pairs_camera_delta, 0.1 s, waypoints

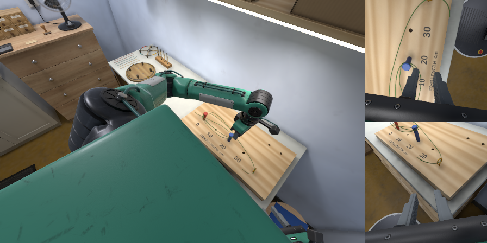R 324 339 534, -9 -33 94, 99 -9 6, 30. L 248 60 637, 0 57 82, -80 50 -34, 26. Base. Camera 780, 0 -57 -82

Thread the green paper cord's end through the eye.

done
